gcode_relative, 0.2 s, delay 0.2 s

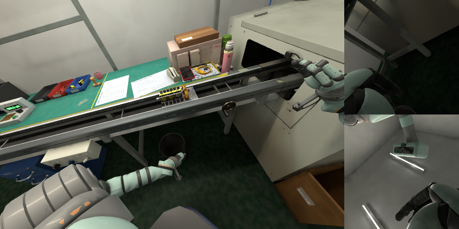R 607 -7 1024, 11 88 47, -84 -17 52, 9, tips 13 24 104, 13 55 105, 6 36 62. L 393 280 451, 9 8 -99, -100 0 -9, 40, tips 13 -3 105, 12 -76 106, 5 -37 63. Camera 229 55 1204, 45 51 -74, 58 -79 -19

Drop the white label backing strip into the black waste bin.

T1 G91 G1 X0.0 Y0.0 Z0.0 A0.0 B0.0 C0.0 S9.3
T2 G91 G1 X0.5 Y-0.1 Z-0.5 A0.0 B0.0 C0.0 S40.6
